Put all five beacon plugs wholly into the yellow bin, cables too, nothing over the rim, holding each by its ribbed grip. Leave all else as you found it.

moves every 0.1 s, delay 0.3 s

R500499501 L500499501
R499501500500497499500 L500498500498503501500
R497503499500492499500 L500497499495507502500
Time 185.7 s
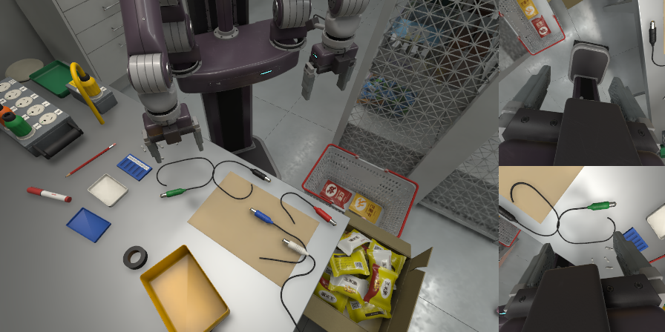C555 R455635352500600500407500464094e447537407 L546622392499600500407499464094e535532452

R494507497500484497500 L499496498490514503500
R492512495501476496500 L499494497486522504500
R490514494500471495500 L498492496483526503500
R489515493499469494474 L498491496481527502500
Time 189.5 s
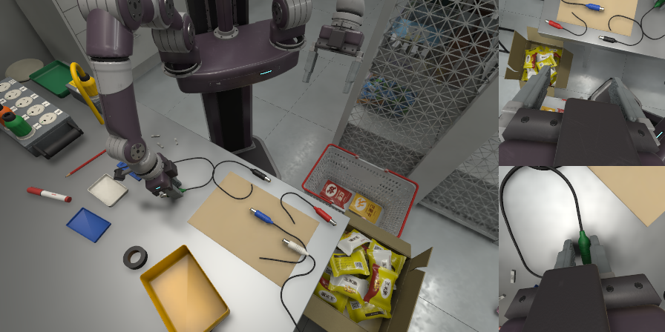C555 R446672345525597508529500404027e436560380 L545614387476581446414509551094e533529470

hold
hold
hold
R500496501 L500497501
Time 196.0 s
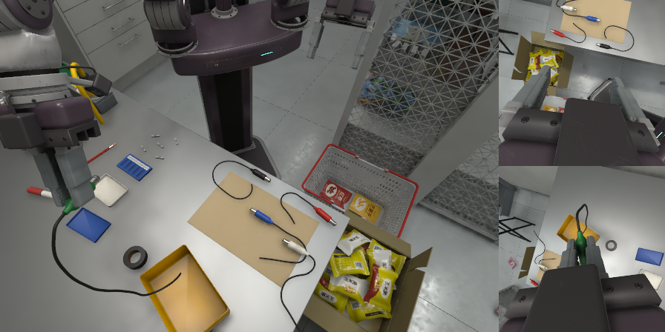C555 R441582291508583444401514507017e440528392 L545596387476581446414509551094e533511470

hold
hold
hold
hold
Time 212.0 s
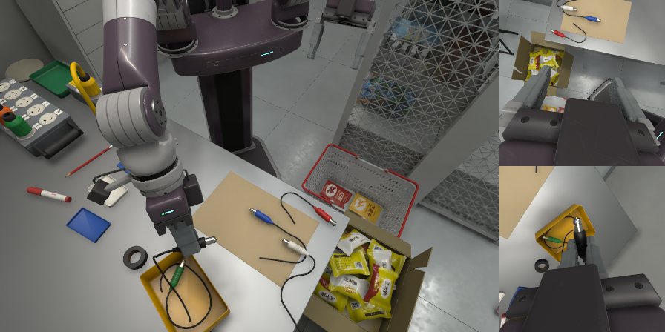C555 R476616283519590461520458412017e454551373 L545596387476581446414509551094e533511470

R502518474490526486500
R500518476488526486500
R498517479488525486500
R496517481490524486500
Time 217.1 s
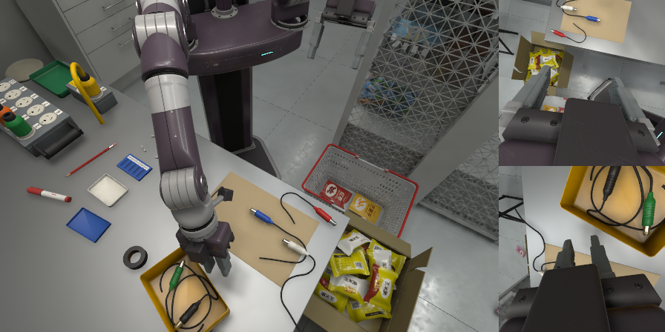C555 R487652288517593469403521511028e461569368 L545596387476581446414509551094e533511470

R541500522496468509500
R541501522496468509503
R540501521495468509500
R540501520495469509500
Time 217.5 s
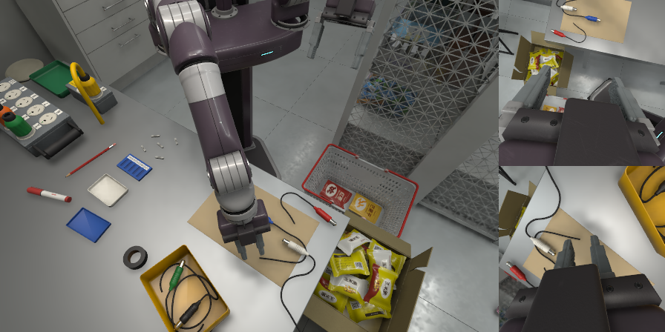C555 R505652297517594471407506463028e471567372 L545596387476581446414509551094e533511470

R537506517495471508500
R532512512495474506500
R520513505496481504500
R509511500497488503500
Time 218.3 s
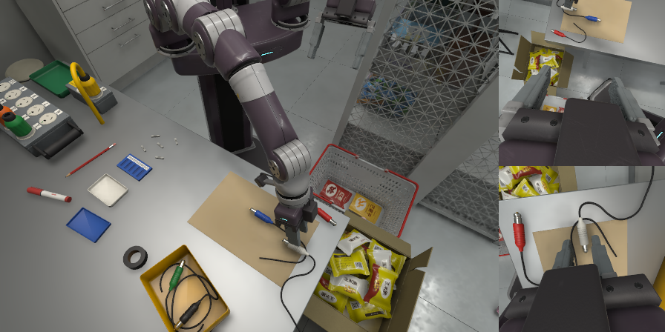C555 R528659306518594472451484415031e484575376 L546596387476581446414509551094e533511470

hold
hold
R498499501
R498499501
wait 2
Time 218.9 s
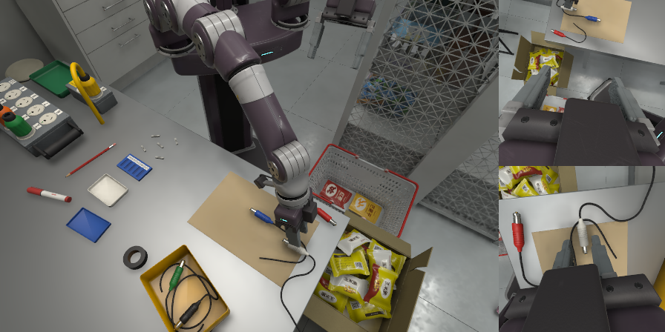C555 R528659306518594471451484415031e484575376 L546596387476581446414509551094e533511470

R500511497506502495500
R502522494510503490500
R504525494508502490500
R505521494502501493500
R505515497499500496500
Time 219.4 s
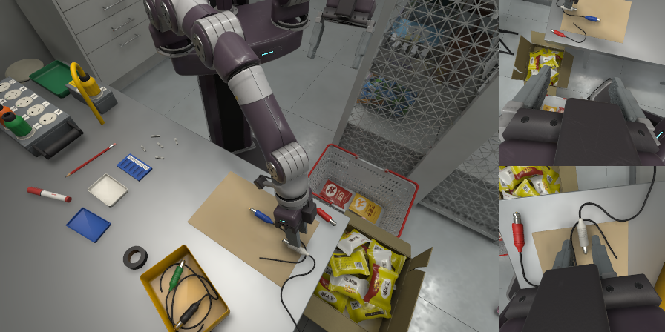C555 R528662306522595476448491415031e482583373 L546596387476580446414509551094e533511470

R504509499498500498496
R502503500
R500500500499500499473
hold
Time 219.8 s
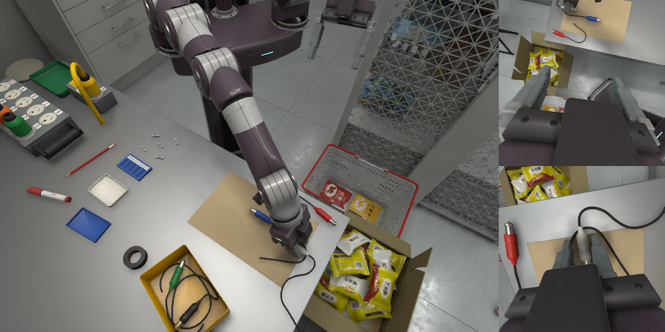C555 R530670303530593480447499415030e481593372 L545596387476581446414509551094e533511470

hold
hold
hold
hold
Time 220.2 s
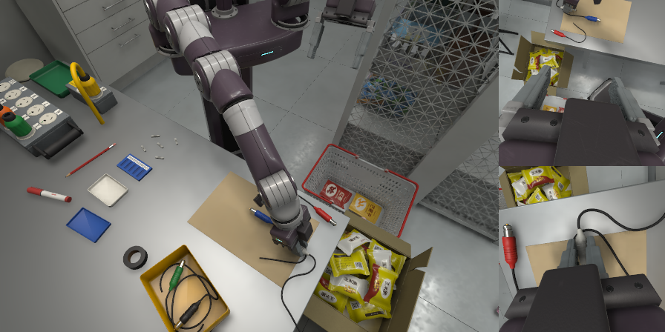C555 R530671303530593479447498415017e481593372 L546596387476581446414509551094e533511470

R498493501
R497485500500500500500
R495475500501501501500
R493468500
R491459500500503501500
R489451500500505500500
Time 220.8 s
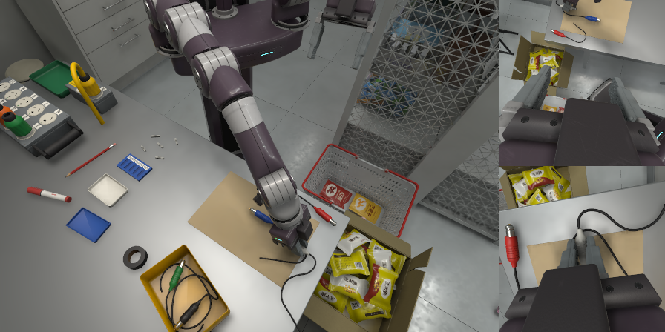C555 R530667303530593479447498415017e481588372 L546596387476581446414509551094e533511470

R488441498499508500500
R487435498499510500500
R486431497498512499500
R485432496497513498500
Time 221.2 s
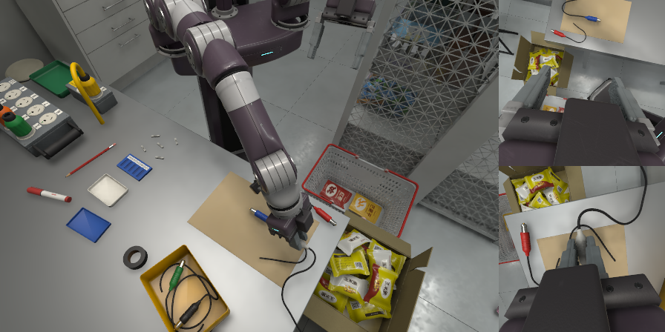C555 R527652302529593477443498418017e479575373 L546596387476581446414509551094e533511470

R482436495496514498500
R476439494495516498500
R469446492495516499500
R463453490495516499500
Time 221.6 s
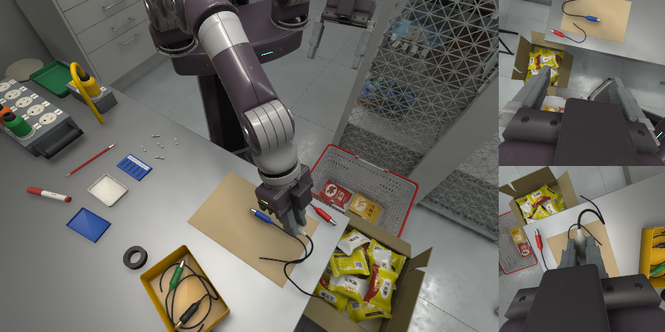C555 R520621300526591468428496430017e474552380 L546596387476581446414509551094e533511470

R457463489495516500500
R454471489496516500500
R454480490497514501500
R457487491498512501500
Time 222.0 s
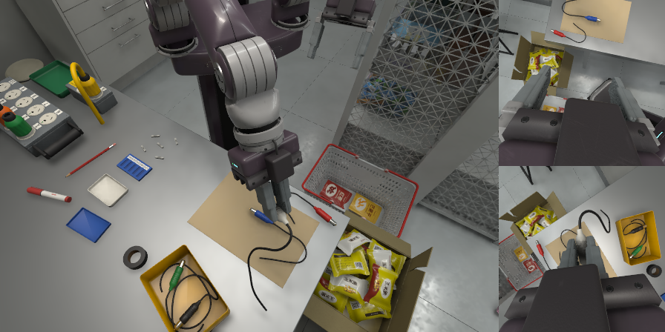C555 R507600296520588456414494449017e467540385 L546596387476581446414509551094e533511470

R463492492498509501500
R470497494499507502500
R478499497499506502500
R486499498499504501500
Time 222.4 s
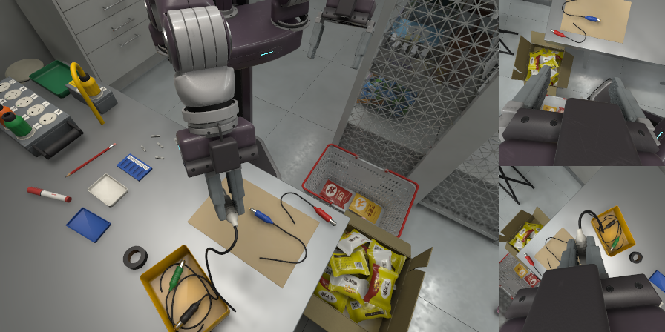C555 R490593292511586450407492465017e461537386 L545596387476581446414509551094e533511470

R493498500
hold
hold
hold
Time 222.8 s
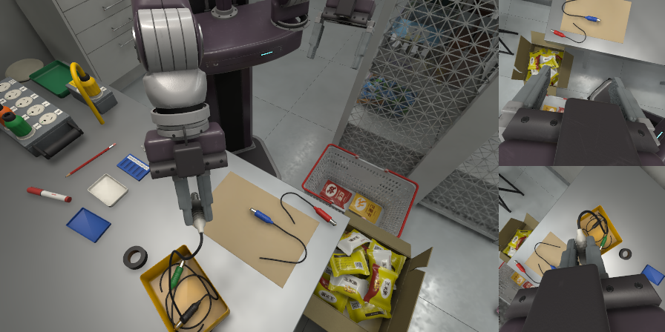C555 R480592289505585448404489473017e458536386 L545596387476581446414509551094e533511470

hold
hold
R501499501
hold
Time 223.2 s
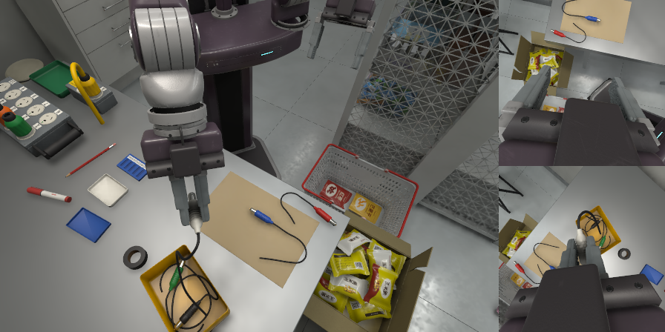C555 R480592290505585448404489473017e458536386 L545596387476581446414509551094e533511470

hold
hold
hold
hold
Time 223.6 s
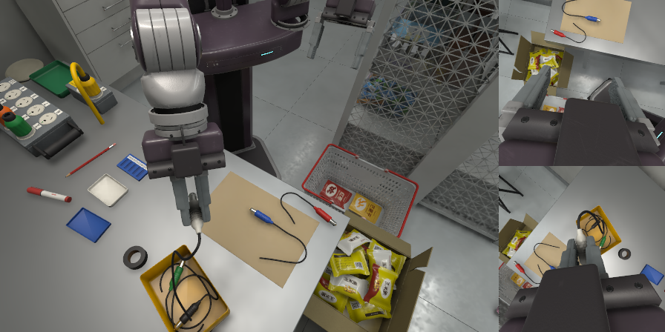C555 R480592289505585448404489473017e458536386 L545596387476581446414509551094e533511470

hold
hold
hold
hold
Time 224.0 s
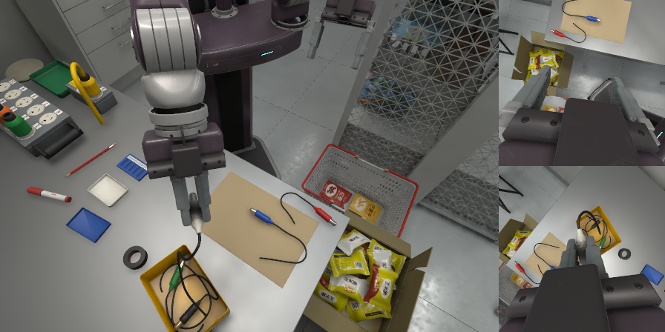C555 R480592289505585448404489473017e458536386 L545596387476581446414509551094e533511470

hold
R498506501500503498500
R497515500499505495500
R496527497498509492500
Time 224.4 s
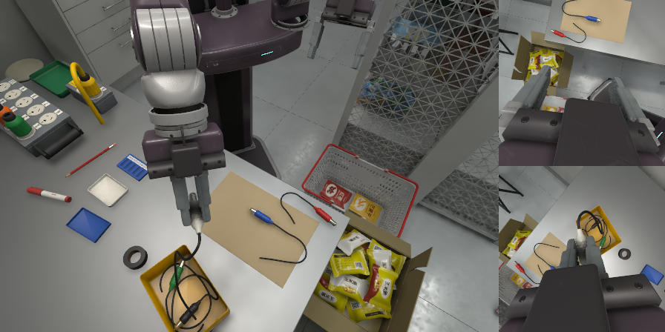C555 R480592289505585448404489473017e458536386 L545596387476581446414509551094e533511470

R494536495497511491500
R493541493497512493500
R493542491497511495500
R493542490498509499500
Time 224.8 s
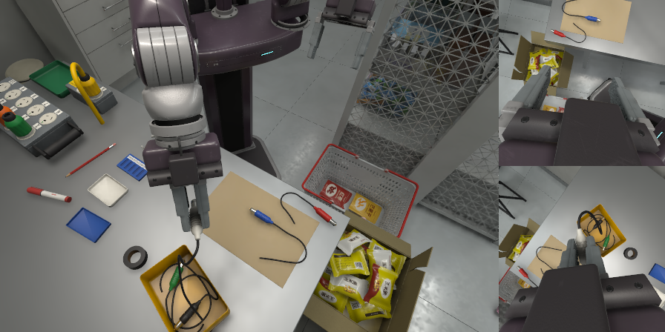C555 R479601288507584446401497483017e457538384 L545596387476581446414509551094e533511470

R492543490499505502500
R489542494503497504500
R485543499507490504500
R482541504510485503500
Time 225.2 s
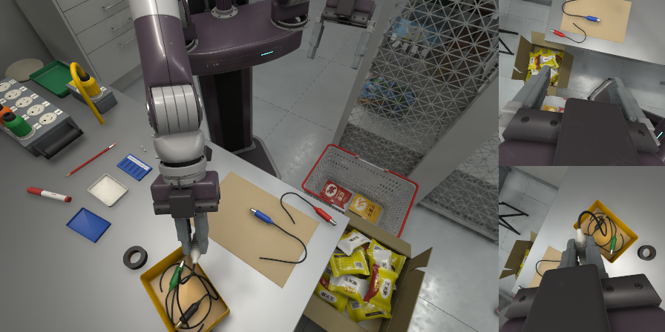C555 R476619284503582443400502497017e458547378 L545596387476581446414509551094e533511470

R480541507512482502500
R480539505512486497500
R482538500509495492500
R485535492502507488500
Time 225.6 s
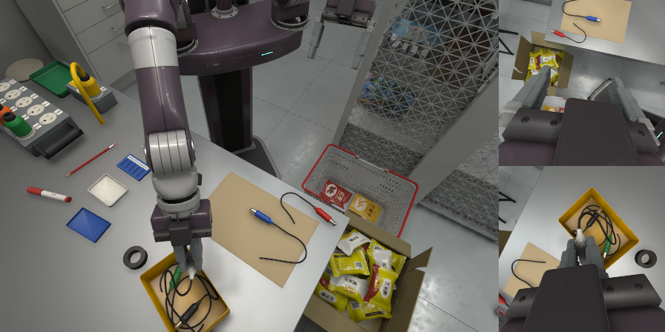C555 R469638283507589454402498481017e454558371 L545596387476581446414509551094e533511470

R489532487497517488500
R494529489497519494500
R499528494499515501500
R503524499502510507500
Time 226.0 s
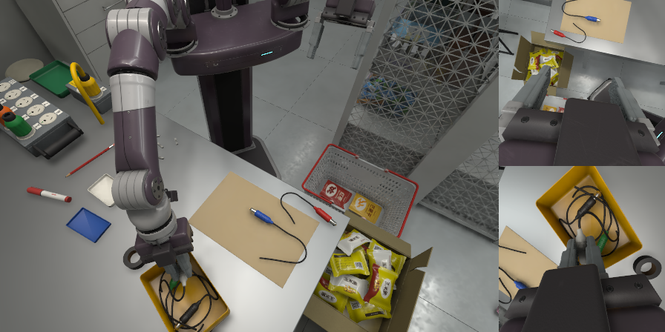C555 R462654281519591463403512480017e447572365 L545596387476581446414509551094e533511470

R505519501503506509500
R503512502503503507500
R502507502502502505500
hold
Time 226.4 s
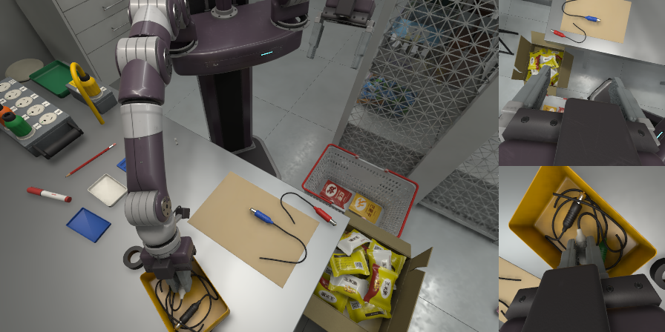C555 R462665279509592461400509499017e451583363 L545596387476581446414509551094e533511470

hold
hold
hold
R500499501500500500510
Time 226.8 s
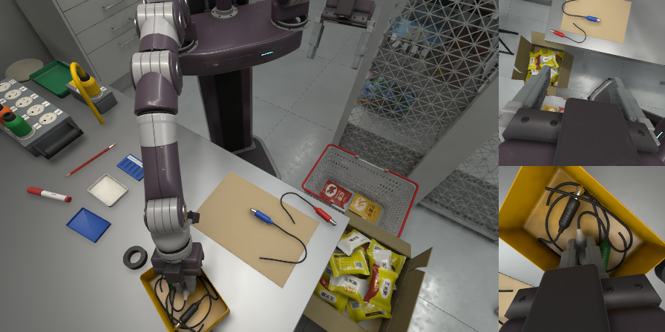C555 R463669279502593463400503502017e453586363 L545596387476581446414509551094e533511470

R500499501500500500508
hold
hold
hold
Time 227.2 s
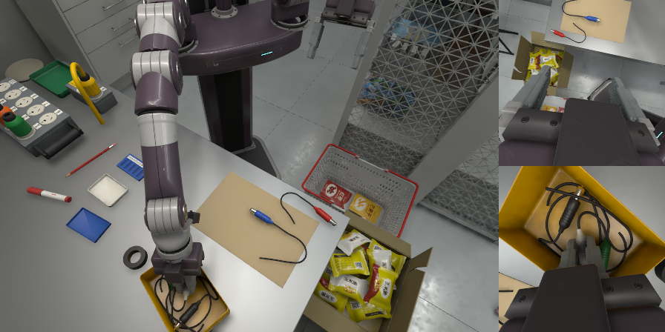C555 R463669279502593463400503502017e453586363 L545596387476581446414509551094e533511470

hold
hold
hold
R500490505501500500500
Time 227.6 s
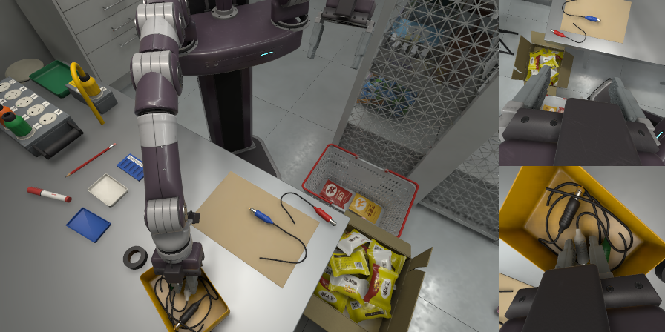C555 R463669279502593463400503502025e453586363 L545596387476581446414509551094e533511470

R500479508503500500500
R501464513504500500500
R505455520505498501500
R517461530505490501500
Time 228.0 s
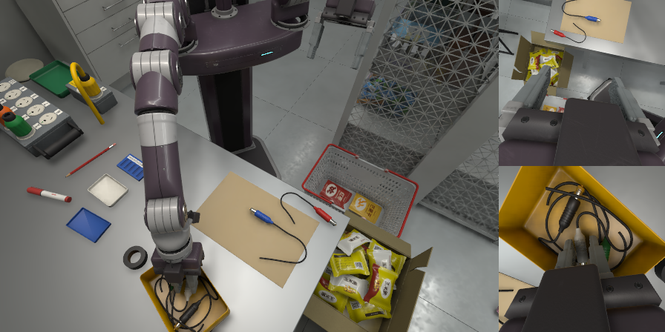C555 R463666280502593464400503502025e453582363 L545596387476581446414509551094e533511470

R530477539506481501507
R538492543507475501500
R542500543506473501514
R543504543505473501500
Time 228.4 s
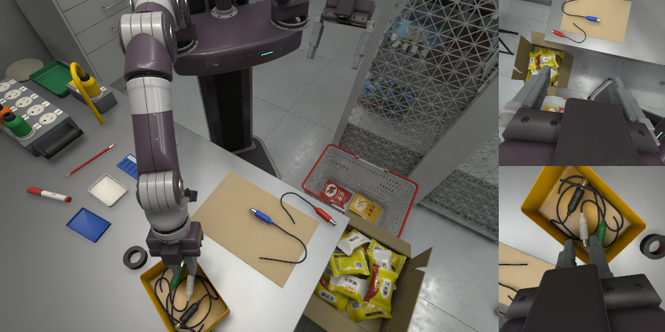C555 R467651290504595470400502492025e455563369 L545596387476581446414509551094e533511470

R543505543503474500500
R542505542502474500500
R542505542500473500500
R540509537499475499500
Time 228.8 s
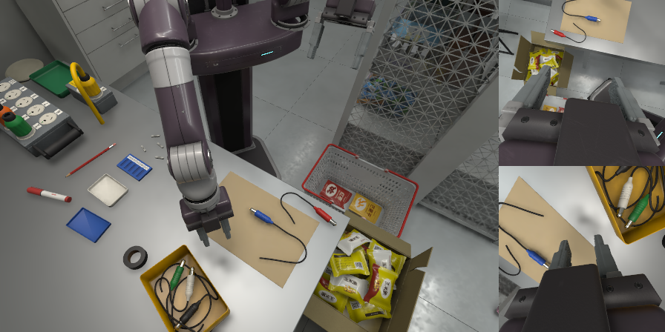C555 R485651307512597480410502456039e463555375 L545596387476581446414509551094e533511470

R535514530498478498500
R524516518498483499500
R512515508498489499500
R504509502
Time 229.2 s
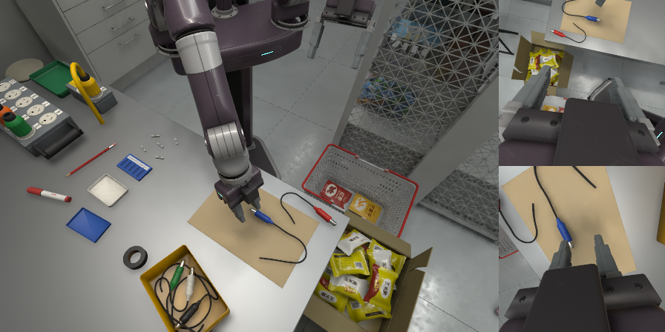C555 R502655323519597484432501427039e471553380 L545596387476581446414509551094e533511470

hold
hold
hold
hold
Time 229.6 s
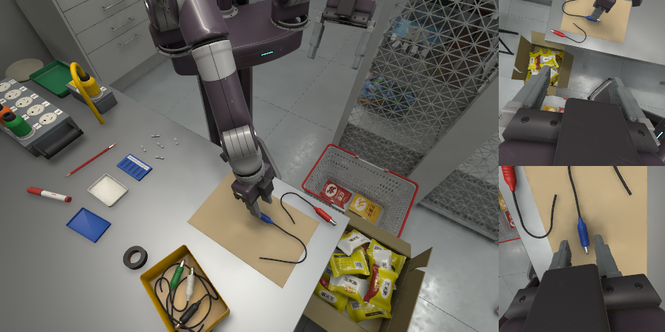C555 R507660326522596485442500418039e472556379 L546596387476581446414509551094e533511470

hold
hold
R503510500500499500500
R506520498500498500500
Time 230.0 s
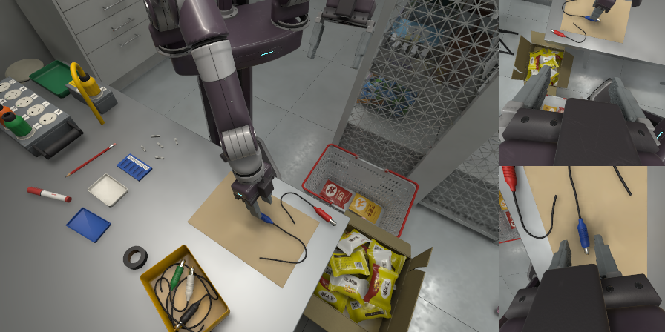C555 R507660326522596485442500418039e472556379 L546596387476581446414509551094e533511470

R506523497
R504521497
R503515499499500500500
R502509500499500500488
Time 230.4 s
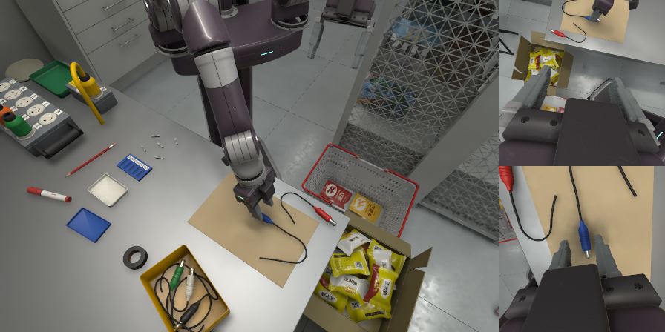C555 R508666325522597486444500417039e474562377 L545596387476581446414509551094e533511470

hold
hold
hold
R499499500500500500473
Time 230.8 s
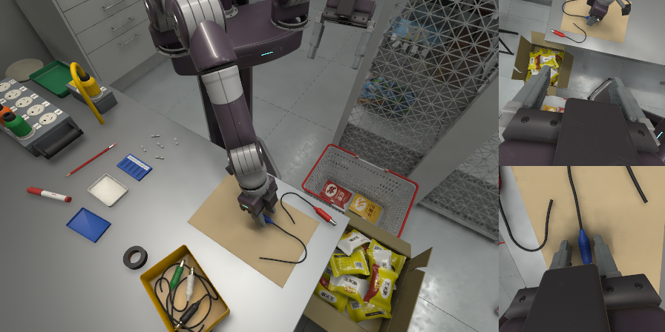C555 R510672324522597485444500417027e475566376 L545596387476581446414509551094e533511470

hold
hold
R500499501
hold
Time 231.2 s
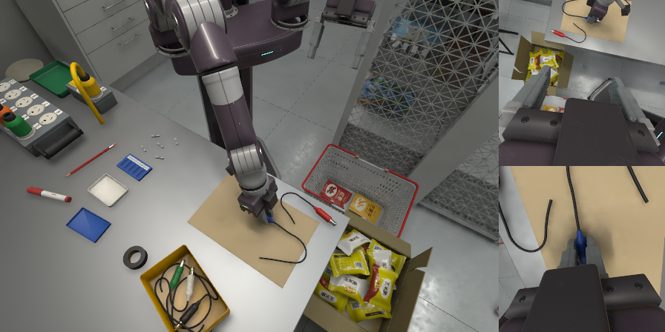C555 R510672324522596485444500417017e475566376 L545596387476581446414509551094e533511470

hold
R499494500
R497487499
R495478498499502500500
R494471497500504500500
R492461496500507500500
R490453494500511501500
